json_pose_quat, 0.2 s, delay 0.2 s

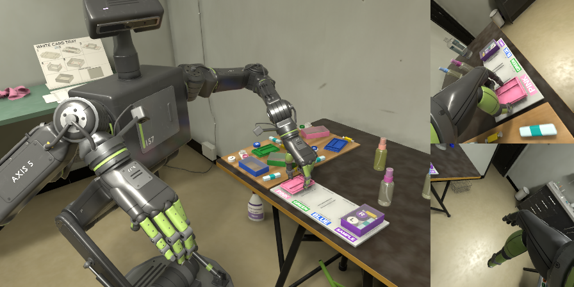R 380 -328 249, 0 0 -100, 100 0 0, 96, tips 15 -12 123, 21 106 124, 4 106 125, -13 107 122, -28 104 102. L 415 239 32, 0 0 -100, -90 43 0, 31, tips 15 -15 124, 16 -77 125, 6 -45 63, -11 -43 56, -22 -42 51. Base. Camera 709 -628 620, -51 74 -44, 84 53 -8
{"right": {"position": [0.380, -0.328, 0.249], "rotation": [0.001, -0.707, -0.707, 0.000], "gripper": 0.096, "thumb": [0.015, -0.012, 0.123], "index": [0.021, 0.106, 0.124], "middle": [0.004, 0.106, 0.125], "ring": [-0.013, 0.107, 0.122], "little": [-0.028, 0.104, 0.102]}, "left": {"position": [0.415, 0.239, 0.032], "rotation": [0.001, -0.533, 0.846, 0.002], "gripper": 0.031, "thumb": [0.015, -0.015, 0.124], "index": [0.016, -0.077, 0.125], "middle": [0.006, -0.045, 0.063], "ring": [-0.011, -0.043, 0.056], "little": [-0.022, -0.042, 0.051]}, "base": [0.000, 0.000, 0.000]}

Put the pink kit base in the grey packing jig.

{"left": {"position": [0.414, 0.241, 0.033], "gripper": 0.017, "thumb": [0.016, -0.030, 0.122], "index": [0.017, -0.063, 0.123], "middle": [0.006, -0.045, 0.064]}}
